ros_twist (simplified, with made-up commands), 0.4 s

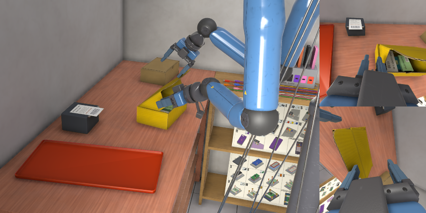R 527 -23 232, 57 17 -80, 77 23 59, 84. L 458 120 134, 86 13 -50, 14 -99 -2, 24. Base. Camera -334 1136 725, 56 -71 -43, -77 -64 4

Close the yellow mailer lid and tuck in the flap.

right_twist: {linear: {x: -0.026, y: -0.006, z: -0.039}, angular: {x: 0.02, y: -0.05, z: 0.00}}
right_gripper: {position: 0.084}
left_twist: {linear: {x: 0.060, y: 0.085, z: -0.004}, angular: {x: 0.10, y: 0.18, z: -0.54}}
left_gripper: {position: 0.000}
cmd_vel: {linear: {x: 0.000, y: 0.000}, angular: {z: 0.000}}
